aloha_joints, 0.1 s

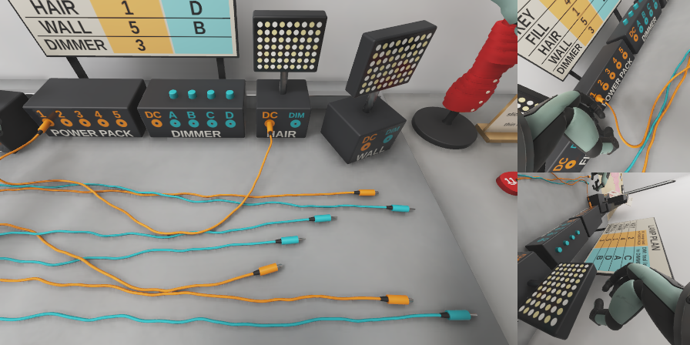R joints 113 44 -52 68 102 -81 -13, 714 -53 1072, 56 -16 -82, 27 96 0, 8, tips 15 24 91, 15 54 92, 5 37 62. L joints 27 99 -8 89 126 -63 -1, 553 490 879, 1 -1 -100, -94 34 -1, 10, tips 15 -23 90, 15 -55 92, 6 -36 62. Torso joints 114. Base. Head 0 34. Camera 243 1 1205, 61 0 -79, 0 -100 0
[0.472, 1.730, -0.139, 1.549, 2.204, -1.104, -0.014, 0.13, 0.015, -0.023, 0.090, 0.015, -0.055, 0.092, 0.006, -0.036, 0.062, 1.964, 0.759, -0.902, 1.186, 1.782, -1.422, -0.218, 0.10, 0.015, 0.024, 0.091, 0.015, 0.054, 0.092, 0.005, 0.037, 0.062, 0.114, 0.000, 0.000, 0.000, -0.002, 0.592]

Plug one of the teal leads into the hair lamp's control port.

[0.387, 1.752, -0.106, 1.412, 2.233, -1.079, -0.049, 0.13, 0.015, -0.023, 0.090, 0.015, -0.055, 0.092, 0.006, -0.036, 0.062, 1.966, 0.754, -0.902, 1.175, 1.782, -1.421, -0.226, 0.11, 0.015, 0.024, 0.091, 0.014, 0.054, 0.091, 0.005, 0.037, 0.062, 0.114, 0.000, 0.000, 0.000, -0.005, 0.589]
